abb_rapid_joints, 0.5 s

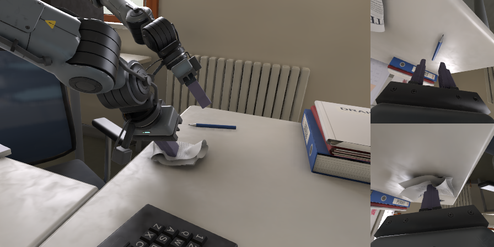R joints 27 22 -59 66 -31 -13 6, 494 -27 21, 30 57 -77, -95 20 -22, 0. L joints 15 30 -52 88 5 -51 69, 534 174 77, 63 2 -78, -21 97 -15, 34. Torso joints 530. Base. Camera 599 -557 291, -14 92 -36, 98 18 7
T_ROB_R: MoveAbsJ [26.9,21.6,-58.9,65.9,-30.9,-13.2,6.1], vmax, fine, tool0;
T_ROB_R: g_MoveTo 0.0;
T_ROB_L: MoveAbsJ [15.2,29.5,-52.4,87.8,5.2,-51.3,69.0], vmax, fine, tool0;
T_ROB_L: g_MoveTo 34.1;
Set_torso [529.5];
Set_base [0.0,0.0,0.0];

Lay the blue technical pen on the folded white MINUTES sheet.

T_ROB_R: MoveAbsJ [26.8,21.5,-58.9,65.6,-30.9,-13.1,6.0], vmax, fine, tool0;
T_ROB_L: MoveAbsJ [20.1,24.6,-51.1,79.2,-3.4,-57.0,66.2], vmax, fine, tool0;
T_ROB_L: g_MoveTo 37.1;
Set_base [-0.1,-0.1,0.0];
